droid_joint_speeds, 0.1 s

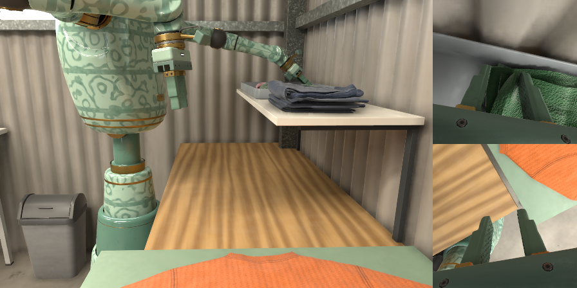R joints 70 81 -76 130 -134 99 21, 343 -351 1147, 14 -1 -99, -4 -100 1, 32. L joints 82 56 -97 48 94 -31 -158, 650 588 1149, 73 18 -66, 26 -97 2, 36. Torso joints 514. Base. Camera 607 -1060 1229, -23 94 -23, 97 24 0

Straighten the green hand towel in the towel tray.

[0.00, 0.00, 0.00, -0.01, 0.00, -0.01, 0.00, 0.71, -0.07, 0.11, 0.15, -0.04, 0.18, 0.08, -0.35, 0.67, 0.000, 0.000, 0.000, 0.00]
